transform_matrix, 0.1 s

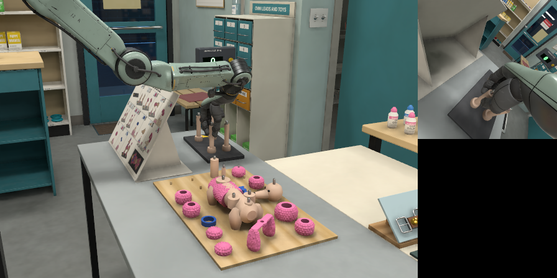R 655 169 874, 1 3 -100, -26 97 3, 8, tips 19 43 148, 31 71 150, 8 69 150, -14 52 67. Camera 206 -1209 1327, 29 90 -32, 95 -30 0
matrix: -0.967 -0.255 0.010 0.655 -0.255 0.966 0.031 0.169 -0.018 0.027 -0.999 0.874; gripper: 0.008; thumb: 0.019 0.043 0.148; index: 0.031 0.071 0.150; middle: 0.008 0.069 0.150; ring: -0.014 0.052 0.067

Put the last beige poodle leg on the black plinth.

matrix: -0.967 -0.255 0.009 0.654 -0.255 0.967 0.031 0.168 -0.017 0.028 -0.999 0.876; gripper: 0.011; thumb: 0.019 0.041 0.149; index: 0.031 0.073 0.150; middle: 0.008 0.071 0.150
